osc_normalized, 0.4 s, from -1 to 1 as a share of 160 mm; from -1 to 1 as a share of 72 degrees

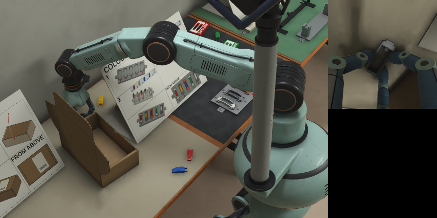R 598 268 818, -3 0 -100, -98 19 3, 27, tips 0 -24 147, 16 12 145, -17 12 145. Base. Camera -415 1060 2131, 44 -55 -71, -78 -62 0

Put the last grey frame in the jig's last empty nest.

[0.007, -0.111, 0.202, 0.000, 0.000, 0.000, 0.85, 0.000, 0.000, 0.000, -0.010, 0.003, 0.000, 0.008, -0.002, 0.001, 0.000, 0.000, 0.000]
